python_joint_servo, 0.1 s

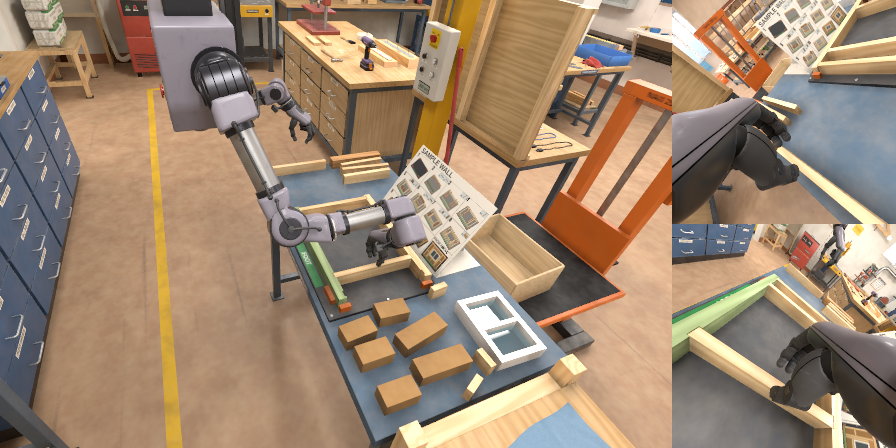R joints 11 32 84 69 -97 -89, 420 -381 77, 0 0 -100, 0 100 0, 28, tips 15 25 125, 22 68 125, 5 68 125, -11 40 62, -27 38 56. L joints -11 24 127 35 -77 -14, 399 290 161, 0 0 -100, -86 50 0, 35, tips 15 -22 124, 23 -72 125, 5 -72 125, -11 -40 66, -27 -38 59. Torso joints 615. Base. Camera -77 -1073 894, 35 69 -64, 92 -39 8
right.servo_j([0.197, 0.551, 1.461, 1.196, -1.691, -1.552])
right.gripper.move(0.028)
right.move_thumb(0.015, 0.025, 0.125)
right.move_index(0.022, 0.068, 0.125)
right.move_middle(0.005, 0.068, 0.125)
right.move_ring(-0.011, 0.040, 0.062)
right.move_little(-0.027, 0.038, 0.056)
left.servo_j([-0.194, 0.416, 2.217, 0.604, -1.345, -0.244])
left.gripper.move(0.035)
left.move_thumb(0.015, -0.022, 0.124)
left.move_index(0.023, -0.072, 0.125)
left.move_middle(0.005, -0.072, 0.125)
left.move_ring(-0.011, -0.040, 0.066)
left.move_little(-0.027, -0.038, 0.059)
torso.move(0.615)
base.move(0.000, 0.000, 0.000)

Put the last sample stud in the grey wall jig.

right.servo_j([0.193, 0.562, 1.487, 1.209, -1.701, -1.529])
right.move_ring(-0.011, 0.040, 0.066)
right.move_little(-0.027, 0.038, 0.059)
left.move_thumb(0.015, -0.021, 0.124)
left.move_index(0.023, -0.071, 0.125)
left.move_middle(0.005, -0.071, 0.125)
